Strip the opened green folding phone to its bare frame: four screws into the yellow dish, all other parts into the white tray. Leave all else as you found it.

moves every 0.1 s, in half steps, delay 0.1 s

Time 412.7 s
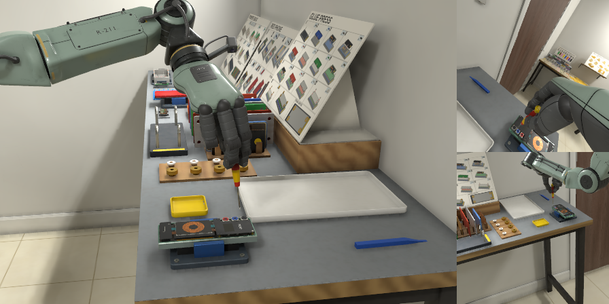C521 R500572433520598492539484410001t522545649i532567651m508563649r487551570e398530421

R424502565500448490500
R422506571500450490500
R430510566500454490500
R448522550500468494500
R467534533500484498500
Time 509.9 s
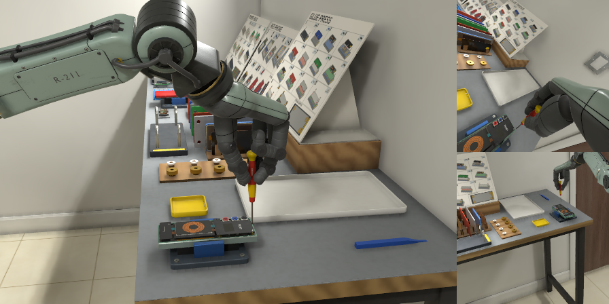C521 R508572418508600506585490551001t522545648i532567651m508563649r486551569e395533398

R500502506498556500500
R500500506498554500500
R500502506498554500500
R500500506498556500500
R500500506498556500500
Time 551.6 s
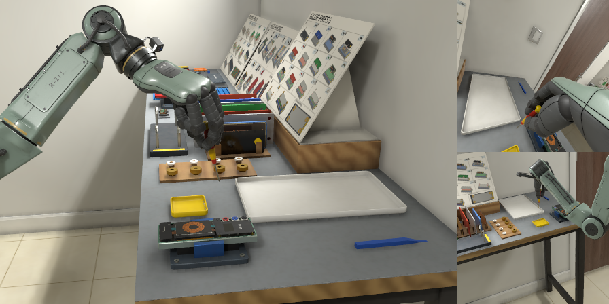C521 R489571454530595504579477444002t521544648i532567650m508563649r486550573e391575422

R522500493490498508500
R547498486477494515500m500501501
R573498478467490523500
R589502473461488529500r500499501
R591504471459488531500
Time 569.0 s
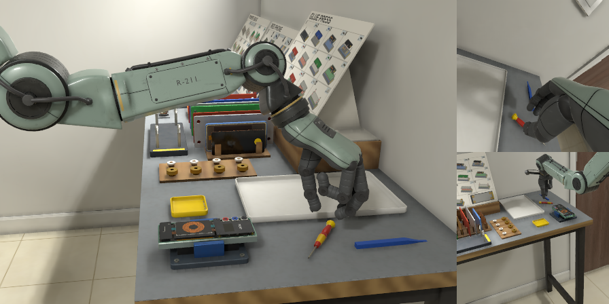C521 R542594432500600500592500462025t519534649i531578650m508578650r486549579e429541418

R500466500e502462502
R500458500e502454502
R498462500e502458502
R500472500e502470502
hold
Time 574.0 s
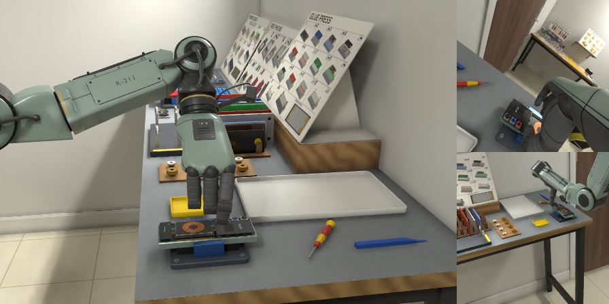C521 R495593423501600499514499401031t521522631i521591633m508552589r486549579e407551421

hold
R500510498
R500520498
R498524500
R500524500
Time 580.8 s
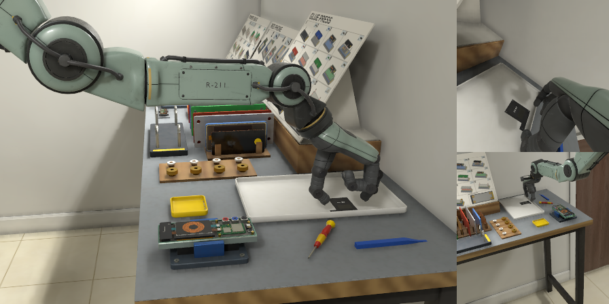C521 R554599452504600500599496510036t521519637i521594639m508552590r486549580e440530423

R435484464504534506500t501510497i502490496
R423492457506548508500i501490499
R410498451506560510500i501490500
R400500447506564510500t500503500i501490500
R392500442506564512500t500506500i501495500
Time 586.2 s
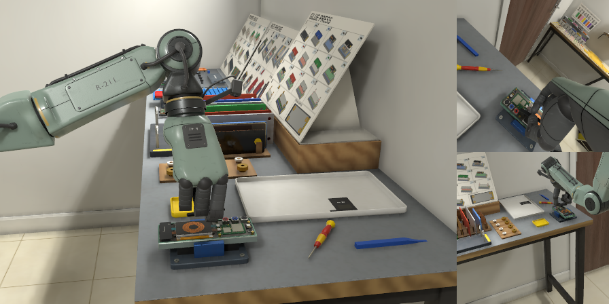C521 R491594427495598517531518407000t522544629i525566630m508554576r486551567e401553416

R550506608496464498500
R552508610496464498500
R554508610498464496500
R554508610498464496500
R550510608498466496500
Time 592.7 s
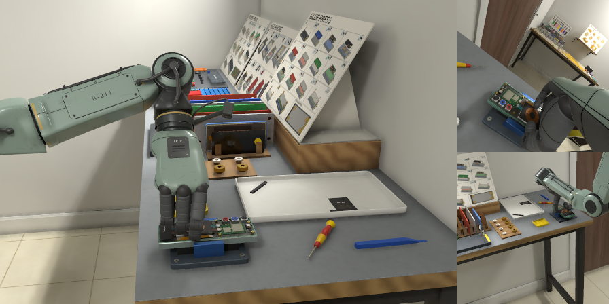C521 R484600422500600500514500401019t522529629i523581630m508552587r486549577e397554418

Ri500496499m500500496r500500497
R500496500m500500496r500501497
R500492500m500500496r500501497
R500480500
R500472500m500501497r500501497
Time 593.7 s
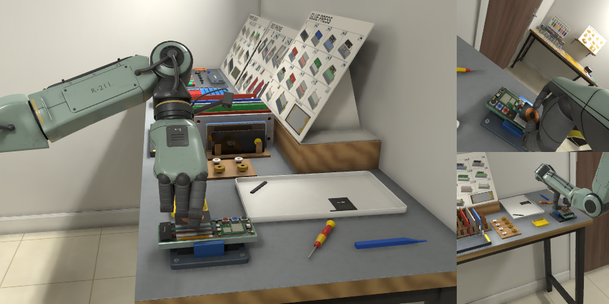C521 R484596422500600500514500401018t522530629i523581630m508553578r486550569e398554418

R559490538498442498500
R571496544498436498500
R584502553500430498500
R592506557500424498500
R596508561500422496500
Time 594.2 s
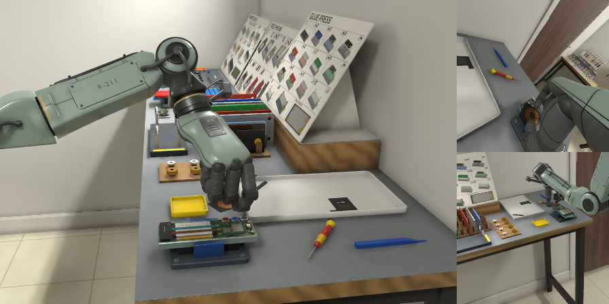C521 R501594433500600499563499423018t522530629i523581630m508553578r486550569e401553420

R596508561502424496500
R594508559502426496500
R590510557502428494500
R576518549502440494500
R561526538502454496500
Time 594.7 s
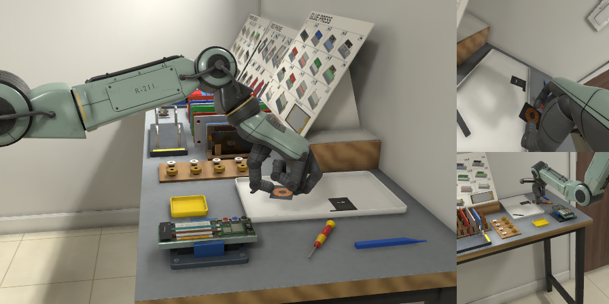C521 R527597449501600498599498483018t522530629i523581630m508553578r486550569e414547422

R545538528502466496500
R533544521504476496500
R518538511
R506526502502496498500
R500514500t500501500i500499500
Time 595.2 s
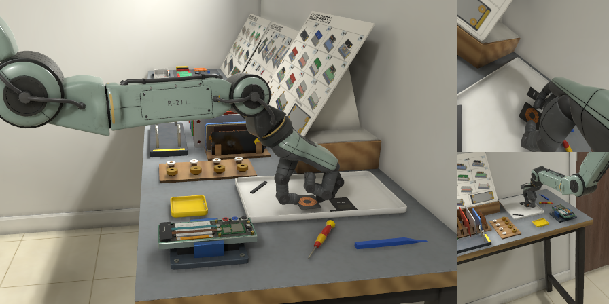C521 R538607457503600500599497512018t522530629i523581630m508553578r486550569e425541423

Rt500499500i500501500
hold
Rt500498500i500502500
hold
Rt500497500i499503500
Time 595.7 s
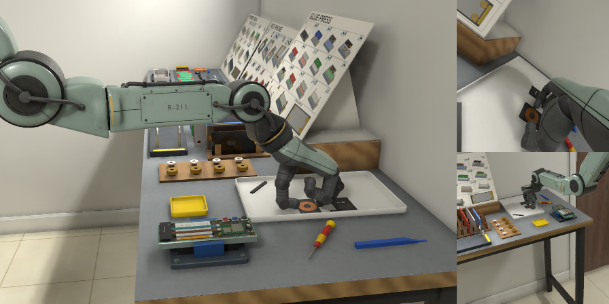C521 R538608457504600500599496513020t522529629i523582630m508553578r486550569e425541423

Rt500493500i499506500m500499503r500499503
Rt500492500m500499507r500499506
Rt500496500m500499508r500499507
Rm500500507r500499507
Rt500502500m500500505
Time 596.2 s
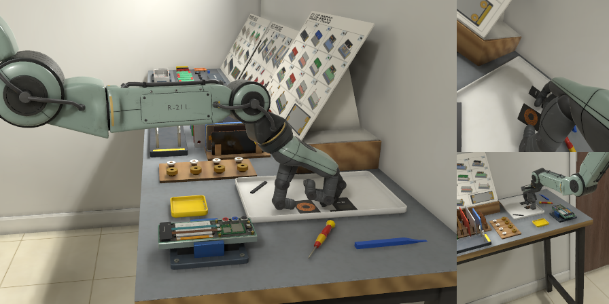C521 R538608457504600500599496513030t522521629i522589631m508552584r486549574e425541423

hold
Rr500500501
Rr500500501
Rm500500501
hold
R500498500i500498500
R498484500t500504500i500495500
R492466496t500507500i501492500
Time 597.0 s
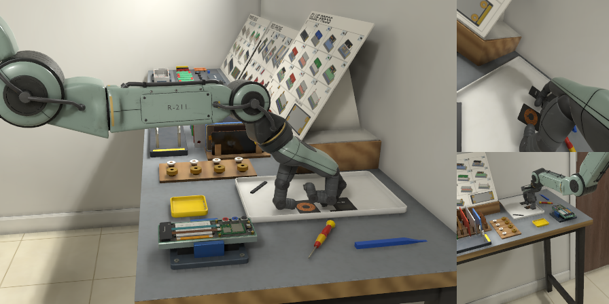C521 R538608457504600500599496513028t522523629i522589631m508552590r486548579e425541423

R474452485t500510500i501490500
R457448475t500510500i501495500
R437460462t500505500
R420474453t501500498i501495498m500500498r500500499
R408486447t500495500i500498500m500501500r500500501
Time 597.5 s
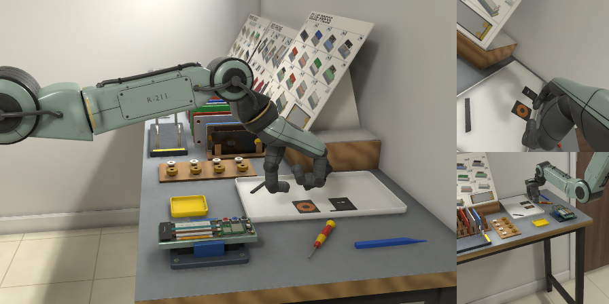C521 R529597451504600501599496513012t522535629i523579631m508552590r486548579e415547419

R402494441t500499500
R398500439500498500500t500503501m500500501r500500501
R398500439
R396500441t500506497i501493497m500500498r500500498
R398500439t500501500i500499500m499500500r500500499
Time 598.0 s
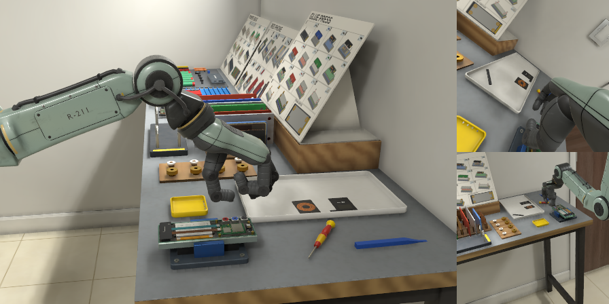C521 R503594435506600501599494513011t522535629i523577631m508552590r486548580e388557409

R404504443i500501500
R416510449m500500501r500500501
R431516460
R449522470498498502500
R467520481
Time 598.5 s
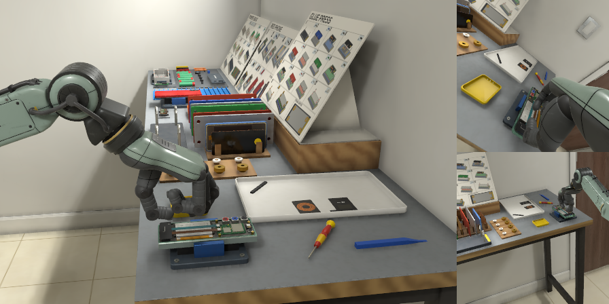C521 R478596421505600501599494514010t522536629i524577630m508553589r486548580e362558405

R486510492
R498502498
hold
hold
R500506500
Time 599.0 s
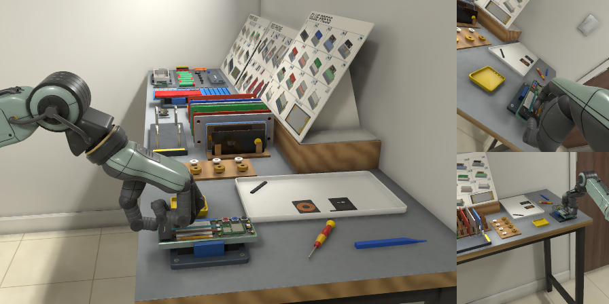C521 R474598418505600500599495514010t522536629i524577630m508553589r486548580e357558405

R500510500502500500500
R500510500
R500508500
hold
hold
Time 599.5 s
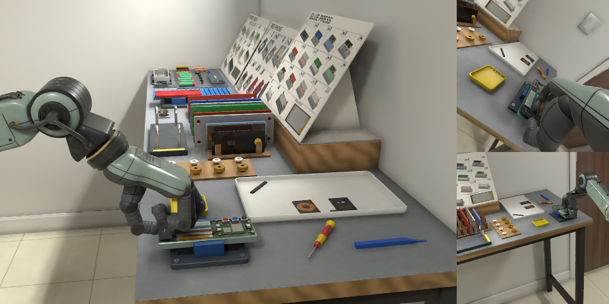C521 R474600418505600501599495514010t522536629i524577630m508553589r486548580e357557405

hold
Rt500504500i500497501
Rt500505500i500496501
hold
R498504500i501495500
Rt500498499i500499500
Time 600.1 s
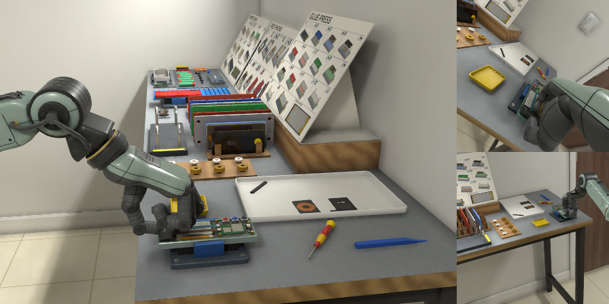C521 R474600418505600501599495514005t522539629i524574631m508553589r486548580e357557405

Rt500500498i500498499m500500498r500500498
Rm500500496r500500496
Rt500503499i500497499
Rm500500496r500500496
Rm500500496r500500497
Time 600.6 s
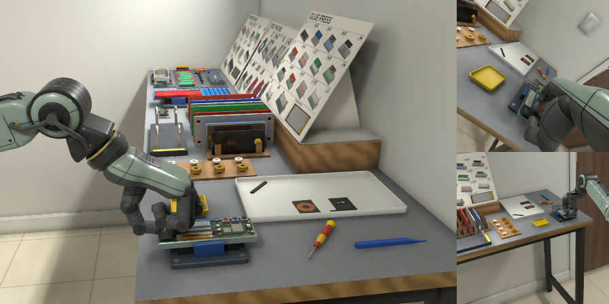C521 R474600418505600501599495514004t522540628i524572629m508553586r486548576e357557405

Rm500500496r500500497
Rm500500496r500501497
R500500500m500500496r500501497
R500498500i500497499r500501497
R500494500t500503499m500501498r500501498
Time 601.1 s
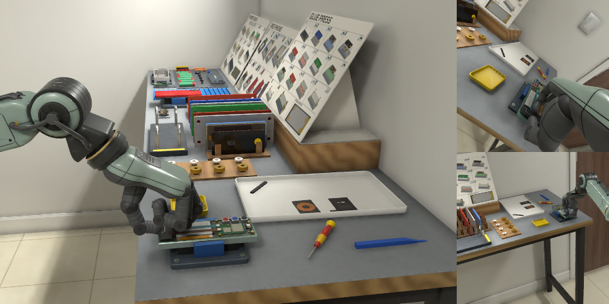C521 R474600418505600501599495514003t522540628i524572630m508553579r486549571e357557405

R500492500r500501498
R500486500i500497499r500501499
R500478500
R500478500
hold
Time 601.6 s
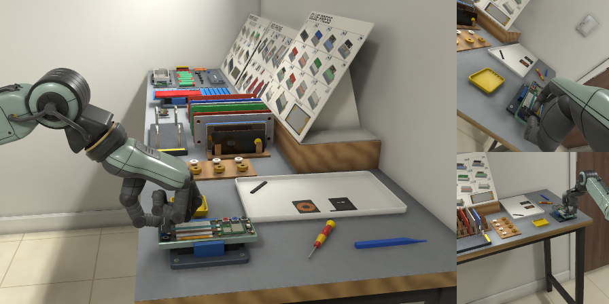C521 R474596418505600501599495514003t522540628i524571630m508554578r486551569e358558405

hold
hold
R519494519
R539490539
R556490558
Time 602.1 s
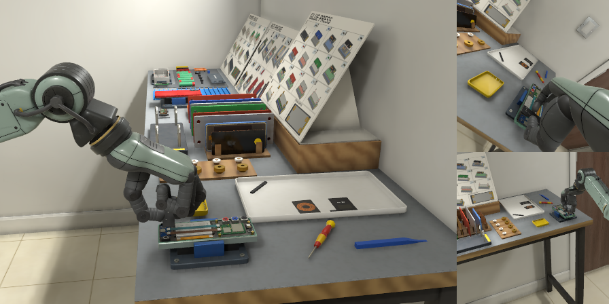C521 R477595421505600501599495514003t522540628i524571630m508554578r486551569e360558405

R568494570500502502500
R577498581
R583504587
R585506589
R585506589
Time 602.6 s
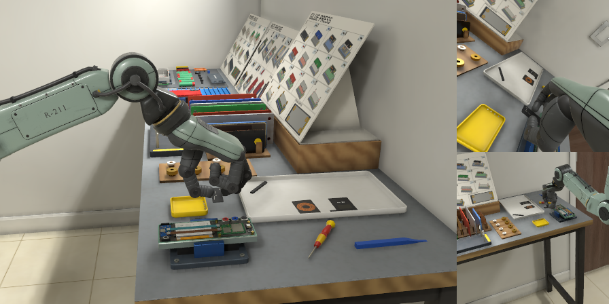C521 R497595442503600500599497513003t522540628i524571630m508554578r486551569e382558409

R585506589500500498500
R585506589
R585506587
R581508583502502498500
R570516572
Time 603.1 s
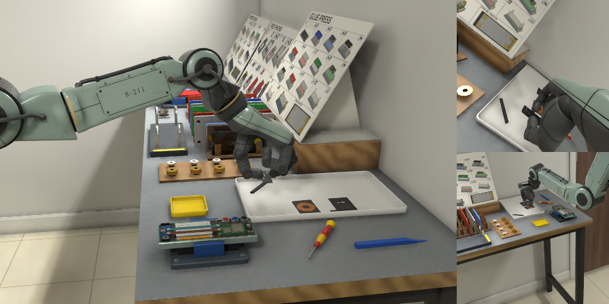C521 R520597467503600500599497513003t522540628i524571630m508554578r486551569e408550422

R556526558
R541538541500500498500
R529544529
R516540515
R506528504
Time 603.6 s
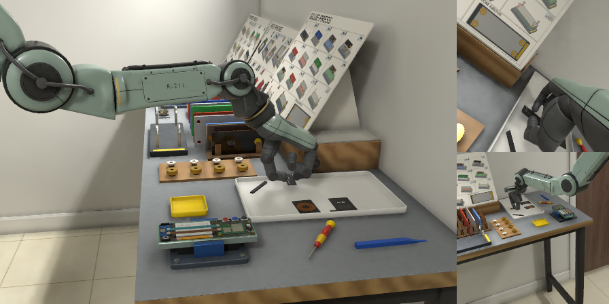C521 R533605480503600500599497512003t522540628i524571630m508554578r486551569e425539433

R500516498t500501500i500499500
Rt500499500i500501500
hold
Rt500498500i500502500
Rt500498500
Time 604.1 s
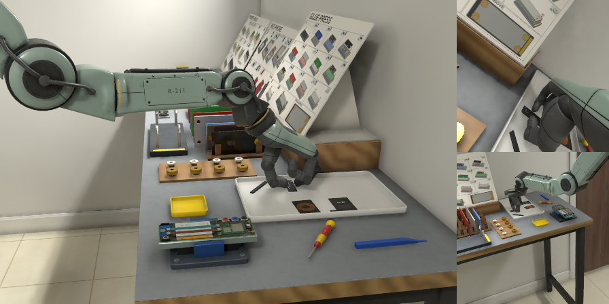C521 R533608480504600500599496512005t522539628i524572630m508554578r486551569e426538434

Rt500496500i499503500
Rt500493501i499507500m500499503r500499503
Rt500490500i498510500m500499506r500499506
Rt500486500i498511500m500500507r500498507
Rt500486500i499508500m500500507r500499506
Rt500495500m500500506r500499505
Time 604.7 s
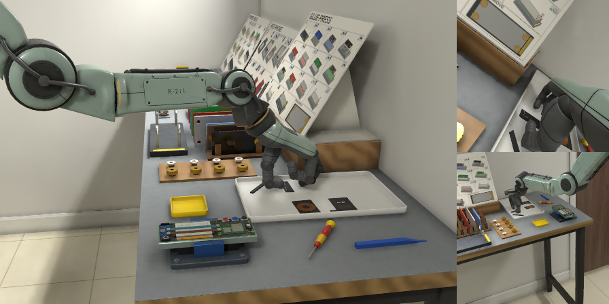C521 R533608480504600500599496512021t522528628i523583630m508553583r486549574e426538434

Rt500502500
R500500500t501505500
Rt500503500
hold
hold
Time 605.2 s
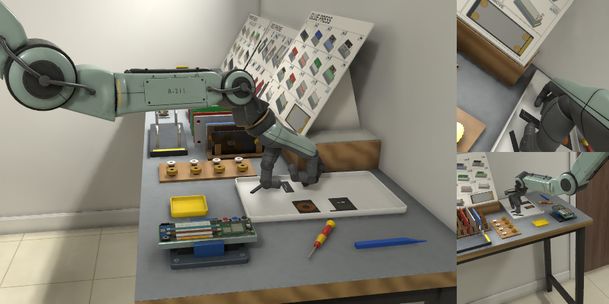C521 R533608480504600500599496512026t522525628i522587630m508553589r486548579e426538434

R498480498t500503500i501497500
R494460492502504500500t500506500i501493500
R481450473504516500500t500509500i501490500
R465452455504526500500t500510500i501489500
R454460442506536500500t500508500i501489500
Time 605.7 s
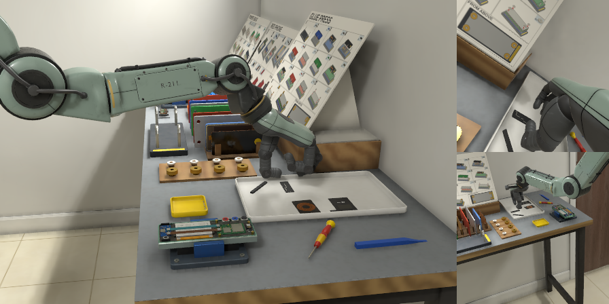C521 R530600476504600502600496504015t522532629i523579630m508553589r486548579e422541431

R442476428506550500500t500506500i501495500
R433490416508560500500t500505500i501495500
R427496408510564500500t500505500
R423500401510568500500t500496499i500497499
R421500399508568500500t500503497i501491496m500500498r500500498
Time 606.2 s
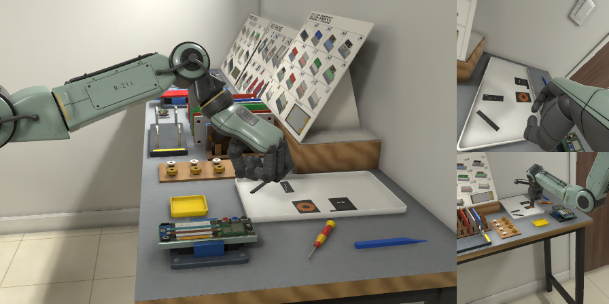C521 R513595455508599509589497454000t523542629i525570631m508553589r486548579e405551423

R421500401508568500500t499500500i500499500m500500501r500500501
R421502401510568500500t500502501m500500501r500500501
R427504410510566500500t500502501
R437508422508560500500t501504498i501497498m500500499r500500499
R450514436506554502500t500501500i500501500m499500500r500500499
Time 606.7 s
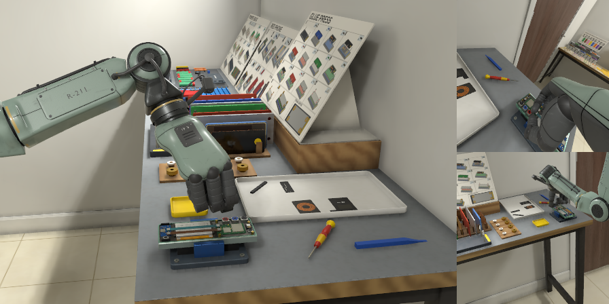C521 R492595429517598512545504411000t522542628i525568630m508553590r486548580e389556414

R460522451506548502500t500502500i500499500
R475520467504534502500t500500502i499503502r500500501
R488512486500516502500
hold
hold
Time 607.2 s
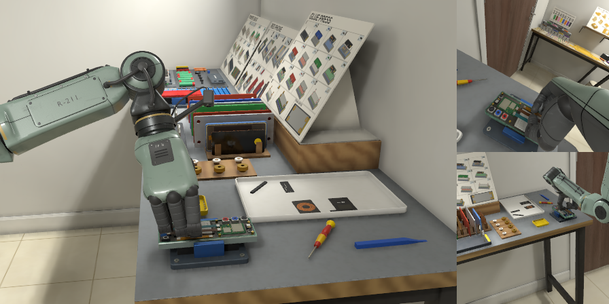C521 R485598419520597511515508402000t523544629i525568631m507553590r486548580e386557412

hold
R502506500
R502510500
R500510500
R500508500
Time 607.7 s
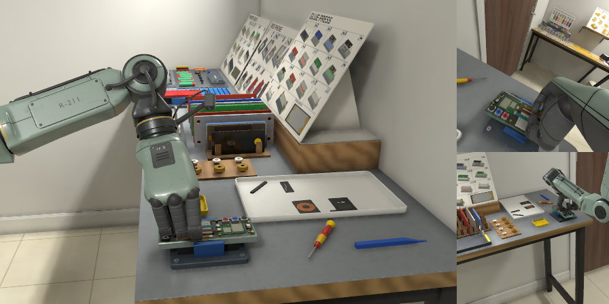C521 R485600419519598510516508401000t523544629i525569631m507553590r486548580e386557412

hold
hold
Rt499500500
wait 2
Rt499503500i500496500
Rt500504500i501495500
hold
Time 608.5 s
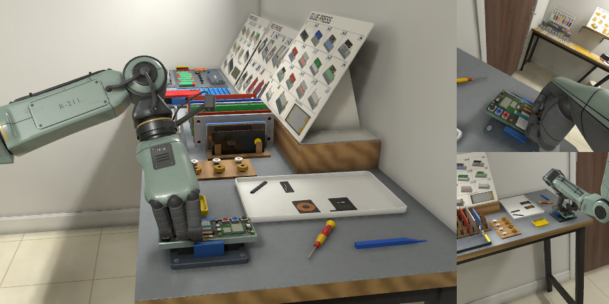C521 R485600420519598511516508402000t522546628i525567631m507553590r486548580e386557412

Rt500499500i500499499
Rt500501499i500498498m501500499r500500498
Rt500502498i500497498m501500496r500500496
Rt501503499
Rm500500496r500500496
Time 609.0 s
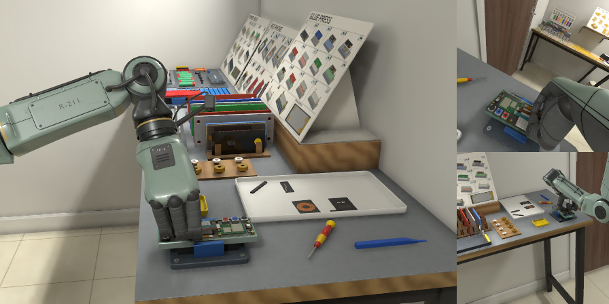C521 R485600419519598511516508402000t522546628i525565630m508553587r486548577e386557412

Rm500500496r500500497
R500498500
R500494502m500500496r500501497
R500490502500498502500
R500484500498498508500t501504498i501497498m500500497r500501497
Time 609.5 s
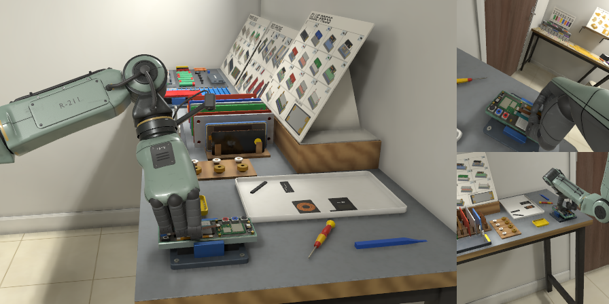C521 R485599420519598511516508402000t522546628i525565630m508553582r486549573e386557412

R502478500497500516500i501497499m500501497r500501498
R504480500497500516500t500502499i500499499m500500499
Rm500500501r500500501
hold
Rm500500502
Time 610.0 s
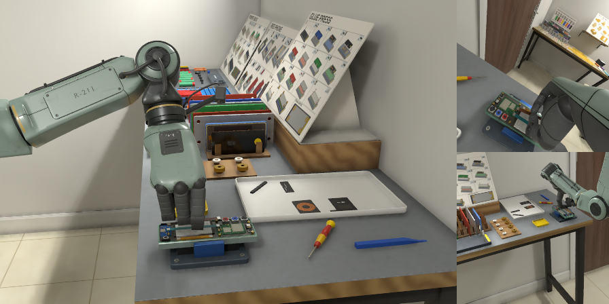C521 R485596420509599509516507402000t522547628i525565630m508553580r486550571e392556414

Rr500500501
R508498508500490502500
R525494525498476502500
R543490541496462500500
R554488556496454500500m500500501
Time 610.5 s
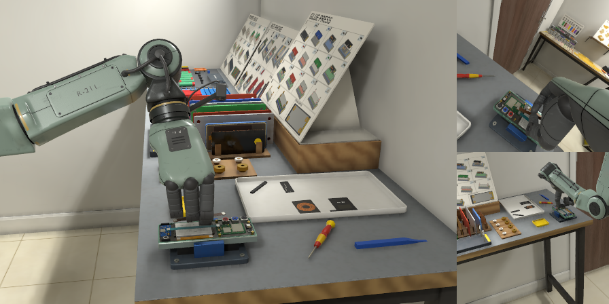C521 R489595423507599509528506404000t522547628i525565630m508553581r486550572e393555415

R562494566498448502500
R572500572498444500500t501502499i501497499m500500499r500500499
R578504577496442500500t501503499m500500498
R579506583496442500500r500501498
R581506585498442500500
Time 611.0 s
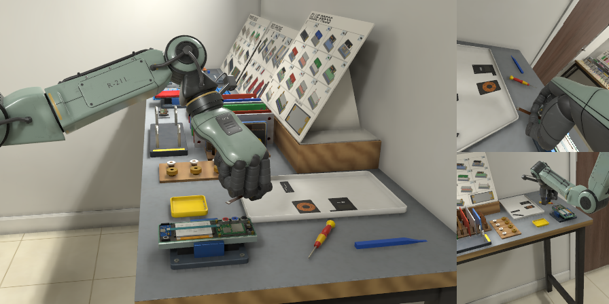C521 R508594442501600507571504430000t522547628i525565630m508553580r486550571e403552421

R581506585498442500500t500503498i500496498m500500499
R581506585498442498500t500504498m500501498r500500499
R581506585498442498500m500501497r500501498
R577506579498444498500i501496498
R570508570500448498500m500500498r500501498
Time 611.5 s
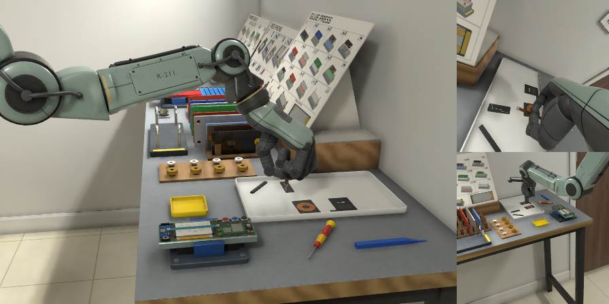C521 R530596465497600502597504478000t522547628i525564630m508554577r486551569e421542429

R556516558500458500500
R541528543500470498500
R531536533502480498500
R521536523502486498500
R514530514502490498500
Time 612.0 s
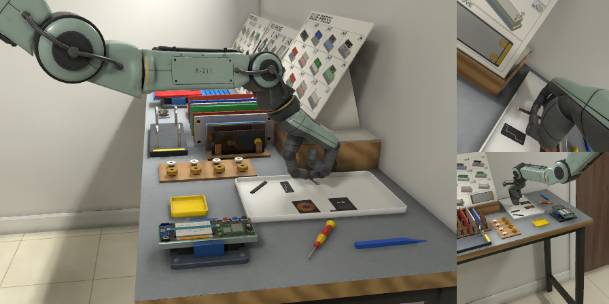C521 R542603478496600499599504509000t522548628i525564630m508554576r486552568e437528436

R506526506
R502518500t501504498
R500512498t501501499i500499499m500500502r500499502
R500504500t500493500i499507500m500500507r500497507
Rt500488502i498513500m499499512r500498507
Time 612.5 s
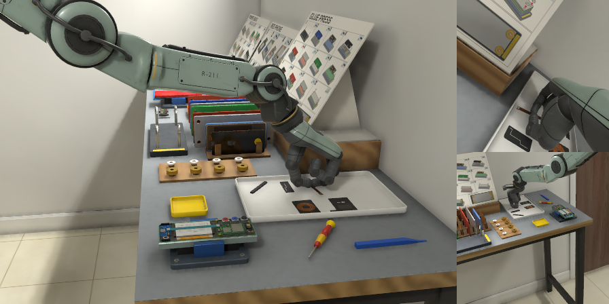C521 R544608479497600500599503512000t522547628i525564630m508554577r486551569e442522438

Rt500488501i498514501m499499511r500499507
Rt500492501i498511501r500499507
Ri499508501r500499505
hold
hold
